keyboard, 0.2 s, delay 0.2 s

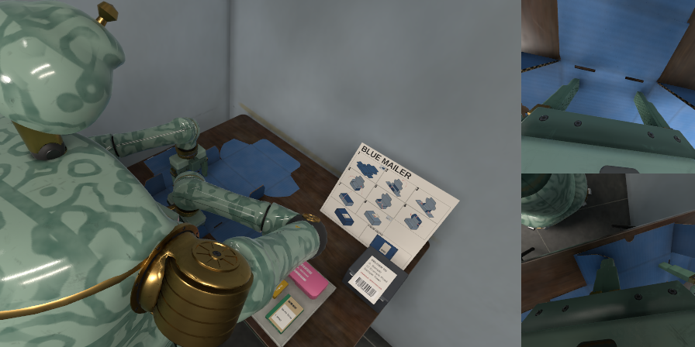R -166 764 541, -20 95 23, -66 -30 69, 0. L -176 797 745, 3 100 -3, 72 0 69, 99. Base. Camera 1532, 6 71 71, 100 -8 0

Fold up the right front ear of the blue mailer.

R> d21 f4 s21 k6 l6
